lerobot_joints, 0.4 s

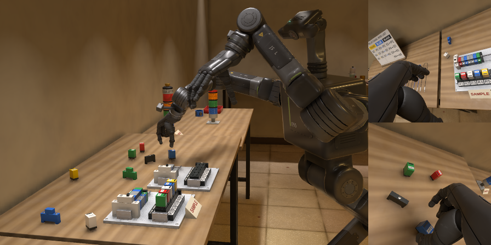R joints 115 58 -114 108 63 -94 114, 498 -373 80, 0 1 -100, 42 -91 -1, 37, tips 15 11 124, 15 82 125, 7 44 74, -10 40 66, -22 39 60. L joints 104 45 -50 103 73 -112 48, 486 232 338, 0 0 -100, -100 0 0, 96, tips 15 12 123, 21 -106 124, 4 -106 125, -13 -107 122, -28 -104 102. Torso joints 223. Base. Camera 814 1244 502, -23 -95 -20, -97 24 -3
{"right_j1.pos": 115.0, "right_j2.pos": 58.3, "right_j3.pos": -114.2, "right_j4.pos": 108.4, "right_j5.pos": 63.1, "right_j6.pos": -93.9, "right_j7.pos": 114.5, "right_grip.pos": 39, "right_thumb_x.pos": 14.9, "right_thumb_y.pos": 11.0, "right_thumb_z.pos": 124.4, "right_index_x.pos": 15.3, "right_index_y.pos": 82.1, "right_index_z.pos": 125.3, "right_middle_x.pos": 6.6, "right_middle_y.pos": 43.9, "right_middle_z.pos": 73.9, "right_ring_x.pos": -9.8, "right_ring_y.pos": 40.1, "right_ring_z.pos": 66.0, "right_little_x.pos": -21.7, "right_little_y.pos": 38.9, "right_little_z.pos": 59.9, "left_j1.pos": 104.3, "left_j2.pos": 44.9, "left_j3.pos": -50.0, "left_j4.pos": 102.8, "left_j5.pos": 73.3, "left_j6.pos": -111.6, "left_j7.pos": 47.6, "left_grip.pos": 100, "left_thumb_x.pos": 15.1, "left_thumb_y.pos": 12.0, "left_thumb_z.pos": 123.1, "left_index_x.pos": 21.1, "left_index_y.pos": -105.7, "left_index_z.pos": 124.2, "left_middle_x.pos": 4.0, "left_middle_y.pos": -106.2, "left_middle_z.pos": 125.3, "left_ring_x.pos": -12.5, "left_ring_y.pos": -106.9, "left_ring_z.pos": 121.5, "left_little_x.pos": -28.1, "left_little_y.pos": -104.4, "left_little_z.pos": 102.2, "t1.pos": 222.8, "forward.pos": 0.0, "left.pos": 0.0, "turn_left.pos": 0.0}

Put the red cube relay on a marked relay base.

{"right_j1.pos": 111.6, "right_j2.pos": 54.4, "right_j3.pos": -114.7, "right_j4.pos": 81.3, "right_j5.pos": 66.3, "right_j6.pos": -93.5, "right_j7.pos": 113.2, "right_grip.pos": 39, "right_thumb_x.pos": 14.9, "right_thumb_y.pos": 10.3, "right_thumb_z.pos": 124.4, "right_index_x.pos": 15.4, "right_index_y.pos": 81.6, "right_index_z.pos": 125.3, "right_middle_x.pos": 6.6, "right_middle_y.pos": 44.0, "right_middle_z.pos": 73.4, "right_ring_x.pos": -9.9, "right_ring_y.pos": 40.0, "right_ring_z.pos": 66.5, "right_little_x.pos": -21.5, "right_little_y.pos": 38.9, "right_little_z.pos": 60.1, "left_j1.pos": 104.3, "left_j2.pos": 44.9, "left_j3.pos": -50.0, "left_j4.pos": 102.8, "left_j5.pos": 73.3, "left_j6.pos": -111.6, "left_j7.pos": 47.6, "left_grip.pos": 100, "left_thumb_x.pos": 15.1, "left_thumb_y.pos": 12.0, "left_thumb_z.pos": 123.1, "left_index_x.pos": 21.1, "left_index_y.pos": -105.7, "left_index_z.pos": 124.2, "left_middle_x.pos": 4.0, "left_middle_y.pos": -106.2, "left_middle_z.pos": 125.3, "left_ring_x.pos": -12.5, "left_ring_y.pos": -106.9, "left_ring_z.pos": 121.5, "left_little_x.pos": -28.1, "left_little_y.pos": -104.4, "left_little_z.pos": 102.2, "t1.pos": 222.6, "forward.pos": 0.1, "left.pos": 0.1, "turn_left.pos": 0.0}
